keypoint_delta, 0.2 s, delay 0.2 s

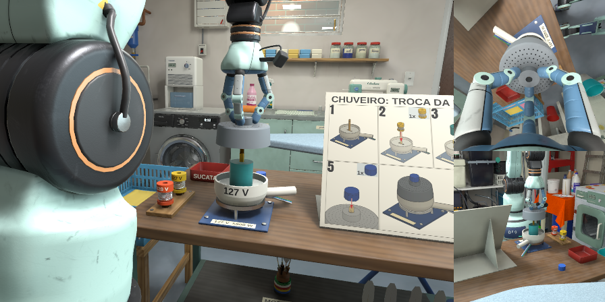R 35 69 650, 0 100 1, -97 1 -24, 30, tips 0 -25 146, 21 11 146, -18 10 146. Base. Camera 1079, 0 21 98, 100 -2 0

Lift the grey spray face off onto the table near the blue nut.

R517485552486500496515499503t500515494i482490491m518490490 B500500500
